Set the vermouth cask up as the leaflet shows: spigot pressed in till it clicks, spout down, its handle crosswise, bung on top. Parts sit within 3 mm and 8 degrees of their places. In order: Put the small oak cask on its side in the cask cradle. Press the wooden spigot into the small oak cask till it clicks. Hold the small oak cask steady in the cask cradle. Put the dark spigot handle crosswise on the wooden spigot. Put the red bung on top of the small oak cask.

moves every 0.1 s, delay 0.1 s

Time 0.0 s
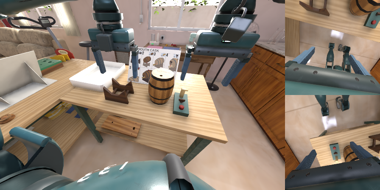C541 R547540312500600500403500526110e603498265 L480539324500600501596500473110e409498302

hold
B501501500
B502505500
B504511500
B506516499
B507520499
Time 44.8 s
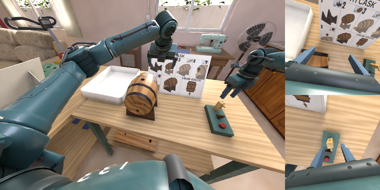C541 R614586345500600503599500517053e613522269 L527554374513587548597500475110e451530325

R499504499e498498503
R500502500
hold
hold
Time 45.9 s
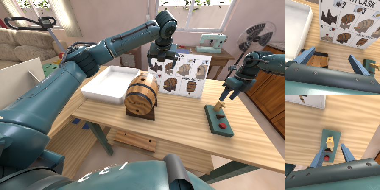C541 R614589344500600500599500517053e612522270 L527554374513587548597500475110e451530325

R497506500500501501497
R496513500500501501500
R495519500500500501494
R496522500
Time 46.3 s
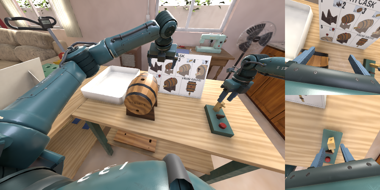C541 R612593344499600500599501516046e612523270 L527554374513587548597500475110e451530325

R498522500
R499520500
R500515500
R500509500
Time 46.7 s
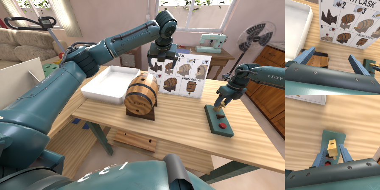C541 R612602344498600500599501516045e612527271 L527554374513587548597500475110e451530325

R500505500
hold
hold
R500500500500500500460
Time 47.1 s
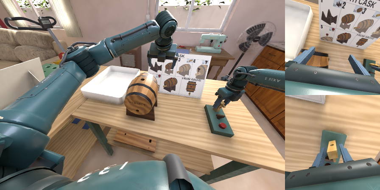C541 R612604344499600500599501516045e612529272 L527554374513587548597500475110e451530325

R500500500500500500460
R500500500500500500462
hold
hold
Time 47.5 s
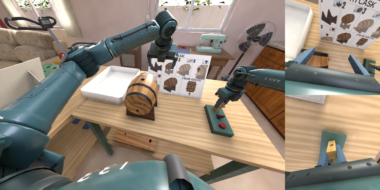C541 R612604344499600500599501516024e612529272 L527554374513587548597500475110e451530325

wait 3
R500497500
R500493500
R500488500
R500482500
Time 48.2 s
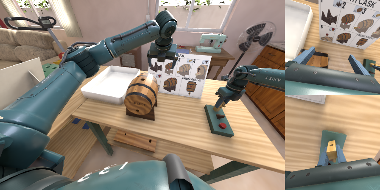C541 R612602344499600500599501517023e612528271 L527554374513587548597500475110e451530325

R500476499
R501473499
R501473500
R500476500
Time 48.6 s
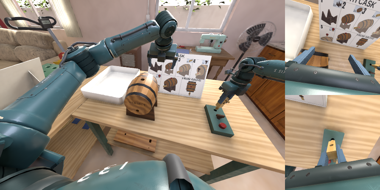C541 R612593344499600500599501517023e612524270 L527554374513587548597500475110e451530325

R500484500
R500491500
hold
hold
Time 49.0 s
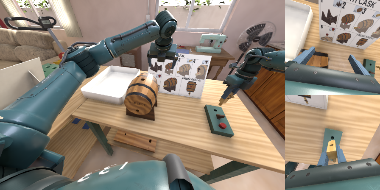C541 R612585344499600500599501517023e612521269 L527554374513587548597500475110e451530325

R500500500
hold
B499501500
B492505500
B481512500
B469520500
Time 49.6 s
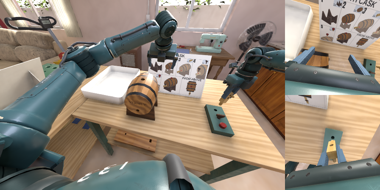C541 R612585344498600500599502517023e612520269 L527554374512587548597500475110e451530325

B460526501
B457528501
B458527500
B464523500
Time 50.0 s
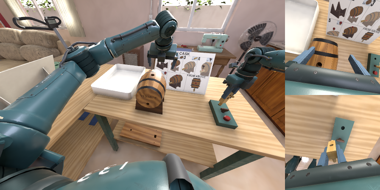C541 R612585344499600500599501517023e612521270 L527554374513587548597500475110e452530325

B475517500
B488508500
R502502502500500501500
hold
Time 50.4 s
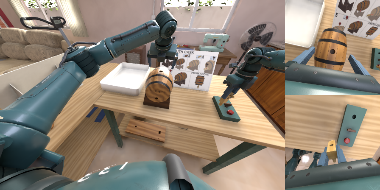C540 R612585344499600500599501517023e613521270 L527553374513586549597500475110e452530326

hold
hold
hold
hold
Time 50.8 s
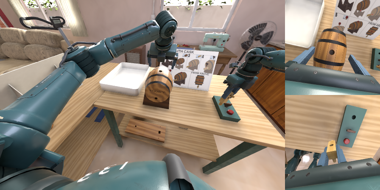C541 R612585344498600501599502517023e612521269 L527554374513587548597500475110e451530325

R501502500501500502500 L500502499
R501504501503499504500 L500505498
R502507502507498506500 L500510499
R501509504510497509500 L500513499
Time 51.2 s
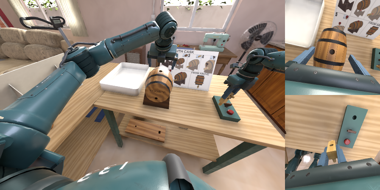C541 R612586344495600502598504517023e613522268 L527555373513587548597500475110e451530325

R499510505511496511500 L500513500
R495511506512496511500 L501511502
R491510507514496511500 L501508502
R488509507515497511500 L500504501
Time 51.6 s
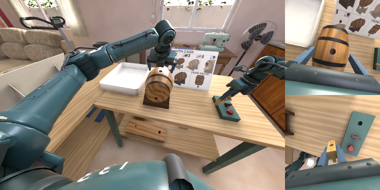C541 R611590347480596518596516524023e620527262 L527560374513587548597500475110e450533326

R486507506516497510500
R483505505516497509500
R482503504516499508500 L500500500
R481502503517500508500
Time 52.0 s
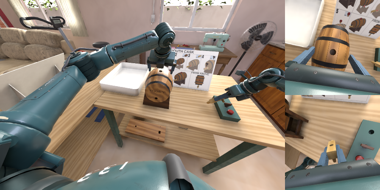C541 R605593349465585538591523533023e625533254 L527561374513587548597500475110e450534326

R480502500517501508500
R480502497517502507500
R480502495517503506500
R479502492517503506500
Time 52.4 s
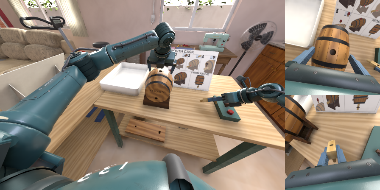C541 R596594349457568559589524538023e630539245 L527561374513587548597500475110e450534326

R478502489517504506500
R478502486517506506500
R476501483517506506500
R473501481517506505500
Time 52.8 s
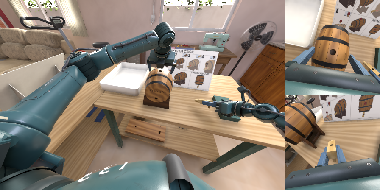C541 R587595345456547577590522537023e633544235 L527561374513587548597500475110e450534326

R470500479516506505500e501510490
R467498477516506505500e499514495
R464498476516507505500
R460496477516508504500
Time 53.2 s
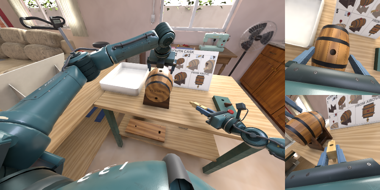C541 R574596335462523590592521534023e633549230 L527561374513587548597500475110e450534326

R458496478515510503500
R457495480512512501500
R456497483509514499500
R455499487506515497500e466543544
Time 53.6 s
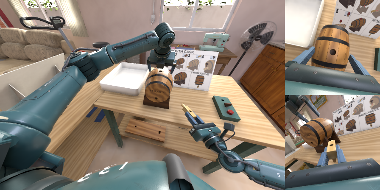C541 R556594325475501597595518524023e629561238 L527561374513587548597500475110e450534326

R454501492503516496500e456544547
R453501497500516494500
R454500504498516493500 L500500500
R454499509497515493500
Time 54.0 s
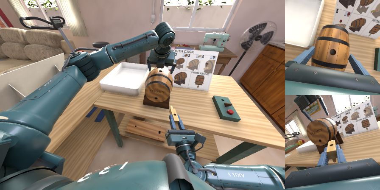C541 R536594321498497600599511502023e610580257 L527561374513587548597500475110e450534326

R459497512498513494500
R465495514499511496500
R476496515499508497500e461513507
R487497513499505498500e477508501
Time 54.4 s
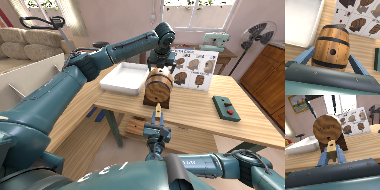C541 R518593326519500598598502481023e582592269 L527561374513587548597500475110e450534326

R495499509
R499499505
hold
hold
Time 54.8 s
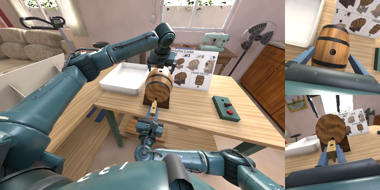C541 R514592331524500597597500476023e576594270 L527562374513587548597500475110e450534326

R500500500
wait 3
R501500501
hold
hold
